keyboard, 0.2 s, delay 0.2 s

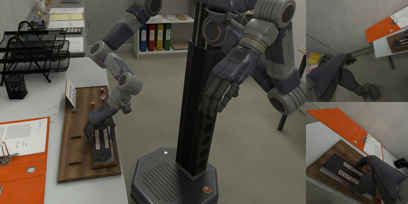R -170 657 780, 1 100 -2, -98 0 -22, 54, tips 15 13 124, 23 81 126, 6 81 125, -10 42 56, -22 42 51. L 181 349 569, 0 100 0, 80 0 61, 96, tips 15 12 123, 21 -106 124, 4 -106 125, -13 -107 122, -28 -104 102. Base. Camera 1461, 2 54 84, 100 -4 0

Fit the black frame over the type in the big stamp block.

R> f2 x14
